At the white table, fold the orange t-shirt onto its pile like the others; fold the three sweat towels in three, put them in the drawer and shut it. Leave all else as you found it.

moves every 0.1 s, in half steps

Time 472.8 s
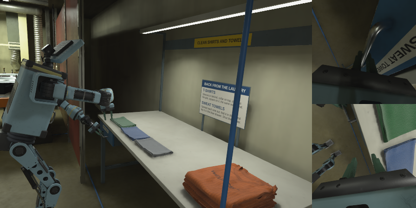C511 R408630690512599505592487537044e415570612 L385683737577564492562429533014e278604744

hold
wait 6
L496508496
L491506495
L485506492
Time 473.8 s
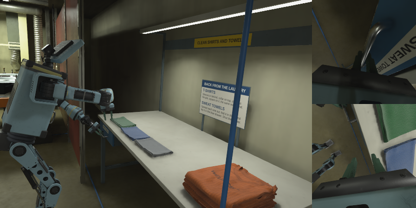C511 R408630690512599505592487537044e415570612 L385683737577564492562429533014e278605744

L479506487
L474506485
L471506482
L468506482
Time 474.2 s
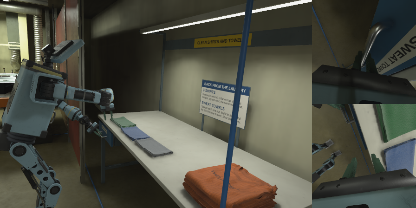C511 R408630690512599505592487537044e415570612 L382683735577564492562429533014e273607743

L465504479
L459504477
L455504476
L450504472
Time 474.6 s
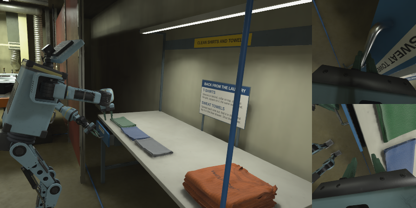C511 R408630690512599505592487537044e415570612 L376683732577564492562429533014e265609740

L447502469
R499500499 L443502468
L443502468e440512474
L441500467500502500500e436514467
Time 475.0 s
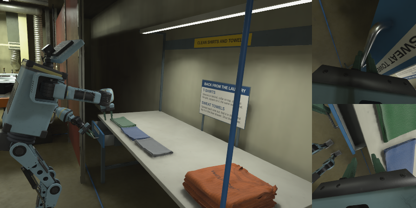C511 R408630690512599505592487537044e415570612 L365684726576564493562429533014e253612736

L440500465e437512465
L441500467e438508464
L443498468e441506461
L443498468e444502464
